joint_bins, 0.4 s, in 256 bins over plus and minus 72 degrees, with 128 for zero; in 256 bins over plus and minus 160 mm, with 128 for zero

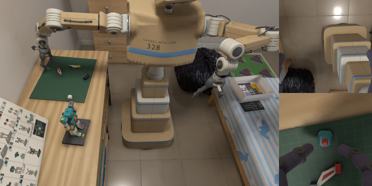R joints 150 81 83 68 35 15 -53, -81 -777 842, -7 -19 -98, -94 34 0, 38, tips 0 -27 146, 0 27 146. L joints 114 32 -100 116 -84 19 -96, 345 220 1026, 0 0 -100, 0 -100 0, 126, tips 0 75 146, 0 -74 147. Torso joints 529. Base. Camera 906 -231 1784, -61 9 -79, 6 100 7

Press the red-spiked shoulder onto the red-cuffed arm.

129 136 131 117 124 131 129 77 128 128 128 128 128 128 128 128 128 128 128 128 128 255 128 128 128 128 128 128 128 128 128 128
